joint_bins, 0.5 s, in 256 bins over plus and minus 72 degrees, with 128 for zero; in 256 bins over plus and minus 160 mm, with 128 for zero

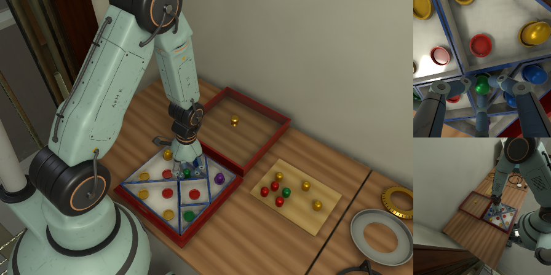R joints 0 30 135 0 12 0, 291 -2 45, -9 0 -100, 100 1 -9, 23, tips 0 -18 147, 16 10 147, -18 10 146. Torso joints 276. Base. Camera -145 -466 920, 50 43 -75, 64 -77 -1

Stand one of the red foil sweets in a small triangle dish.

132 122 123 128 138 124 80 128 118 129 137 133 128 121 133 128 128 128 128 128
